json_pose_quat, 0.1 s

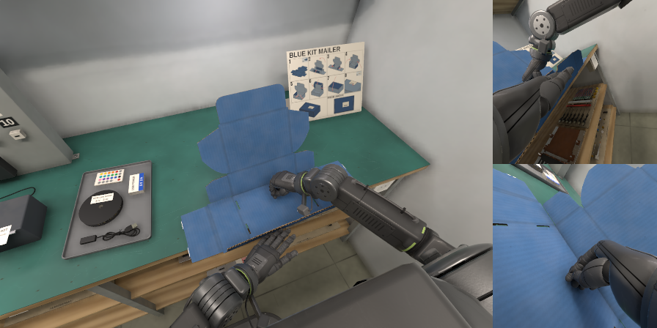R 436 -235 812, 11 11 -99, 85 50 15, 0, tips 12 48 100, 17 36 102, 4 33 99, -10 38 100, -23 43 92. L 244 -153 815, -3 -42 -91, -59 74 -32, 24, tips 47 -87 62, 22 -120 82, 3 -128 86, -13 -120 84, -30 -98 77. Base. Head -20 50. Camera 122 -27 1399, 60 -22 -77, -34 -94 0
{"right": {"position": [0.436, -0.235, 0.812], "rotation": [0.022, 0.496, 0.865, 0.075], "gripper": 0.000, "thumb": [0.012, 0.048, 0.100], "index": [0.017, 0.036, 0.102], "middle": [0.004, 0.033, 0.099], "ring": [-0.010, 0.038, 0.100], "little": [-0.023, 0.043, 0.092]}, "left": {"position": [0.244, -0.153, 0.815], "rotation": [0.081, 0.301, -0.929, 0.198], "gripper": 0.024, "thumb": [0.047, -0.087, 0.062], "index": [0.022, -0.120, 0.082], "middle": [0.003, -0.128, 0.086], "ring": [-0.013, -0.120, 0.084], "little": [-0.030, -0.098, 0.077]}, "base": [0.000, 0.000, 0.000], "head": [-0.348, 0.873]}

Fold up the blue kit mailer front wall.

{"right": {"position": [0.433, -0.237, 0.804], "rotation": [0.019, 0.495, 0.866, 0.070], "thumb": [0.017, 0.073, 0.081], "index": [0.016, 0.021, 0.094], "middle": [0.004, 0.032, 0.100], "ring": [-0.010, 0.037, 0.100]}, "left": {"position": [0.286, -0.139, 0.825], "rotation": [0.111, 0.305, -0.921, 0.213], "index": [0.022, -0.121, 0.081], "middle": [0.003, -0.129, 0.086], "ring": [-0.015, -0.122, 0.081], "little": [-0.034, -0.101, 0.073]}, "base": [0.000, 0.000, -0.001]}
